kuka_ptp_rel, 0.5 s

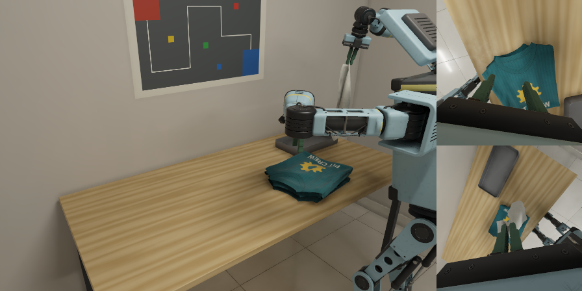R joints 139 20 -92 76 -66 102 106, 464 -93 562, 20 0 -98, -72 -68 -15, 6. L joints 101 58 -92 113 90 -89 -64, 414 285 238, -1 0 -100, 88 -48 0, 60. Torso joints 509. Base. Camera -435 1293 779, 76 -52 -39, -57 -82 -2

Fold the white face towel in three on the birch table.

R: PTP_REL {A1 -0.05, A2 0.06, A3 -0.02, A4 -0.05, A5 -0.03, A6 -0.01, A7 -0.11}
R: GRIP(7.1)
L: PTP_REL {A1 0.00, A2 -0.13, A3 -0.01, A4 -0.11, A5 0.00, A6 -0.02, A7 0.02}
SET_base({forward -1.0, left 58.5, turn_left -0.01})
